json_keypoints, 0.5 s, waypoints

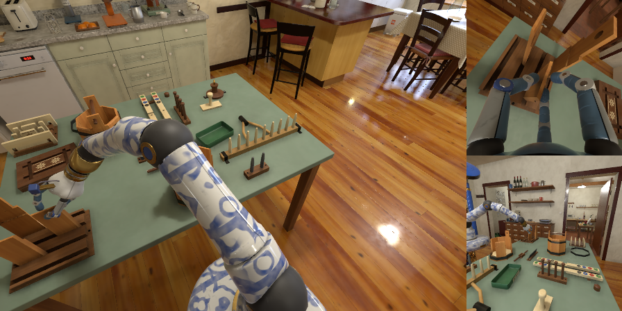R 567 440 143, -3 77 -64, 100 3 -1, 24, tips 0 -18 147, 18 10 147, -18 11 146. Base. Camera 11 113 730, 61 -33 -72, -47 -88 0
{"arm": {"points": [571.2, 348.1, 220.3, 545.7, 439.3, 143.5, 589.3, 440.6, 142.9], "thumb": [0.0, -18.2, 146.5], "index": [17.7, 10.4, 146.6], "middle": [-17.7, 10.7, 146.3]}, "base": [0.0, 0.0, 0.000]}

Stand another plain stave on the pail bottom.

{"arm": {"points": [571.0, 348.7, 217.9, 552.1, 440.1, 141.0, 582.6, 441.0, 140.6], "thumb": [0.0, -14.0, 145.8], "index": [13.6, 8.2, 146.8], "middle": [-10.5, 5.6, 146.5]}, "base": [0.0, 0.2, 0.000]}
